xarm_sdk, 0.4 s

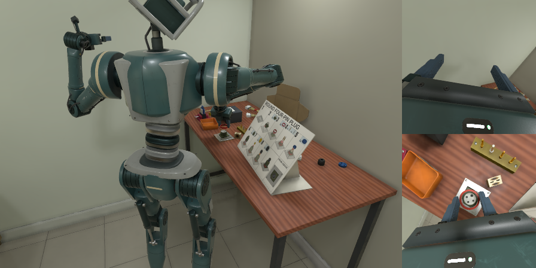R 480 -154 84, 41 -9 -91, -22 -98 0, 45. L 328 457 560, 98 19 -7, 19 -98 2, 110. Base. Camera -773 -374 674, 86 25 -46, 26 -96 -3
right.set_servo_cartesian([480.3, -154.4, 83.9, -180.0, -24.7, -12.8])
right.set_gripper_position(351)
left.set_servo_cartesian([327.9, 457.2, 559.8, 161.2, -85.8, 29.6])
left.set_gripper_position(850)
base.move(0.0, 0.0, 0.0)

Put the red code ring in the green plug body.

right.set_servo_cartesian([479.0, -151.4, 61.9, -180.0, -24.9, -12.4])
right.set_gripper_position(306)
left.set_servo_cartesian([327.8, 457.2, 559.8, 161.2, -85.8, 29.7])
base.move(0.2, 0.1, 0.0)
